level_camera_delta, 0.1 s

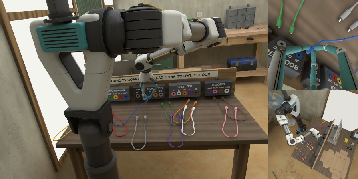R 19 543 1104, -4 97 25, -100 -2 -8, 9, tips 0 -16 199, 8 6 198, -6 5 198. Base. Camera 616, -5 40 92, 99 11 0

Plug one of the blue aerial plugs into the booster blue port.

R514507514500499498491t500517494i496488496m500489498 B500500500
